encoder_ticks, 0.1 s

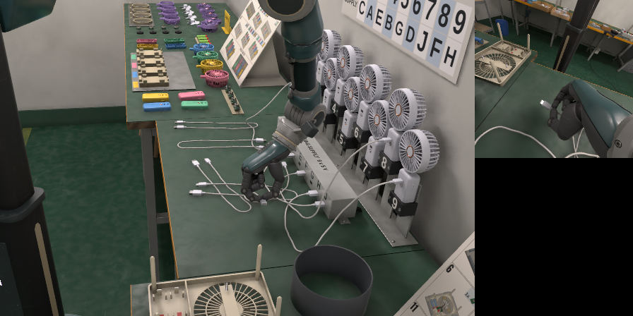R joints 33 83 -98 79 -56 63 48, 111 -487 858, -32 -14 -94, -35 94 -2, 0, tips 17 38 106, 19 52 108, 7 45 63, -10 43 56, -22 42 51. Torso joints 879. Base. Camera -738 -602 1470, 85 17 -51, 22 -97 4
2419,2996,932,2942,1413,2762,2590,0,17,38,106,19,52,108,7,45,63,-10,43,56,-22,42,51,879,0,0,2048

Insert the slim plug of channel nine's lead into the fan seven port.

2478,2968,943,2967,1190,2861,2619,0,20,58,93,23,34,94,7,45,63,-11,43,55,-21,41,52,879,0,0,2048
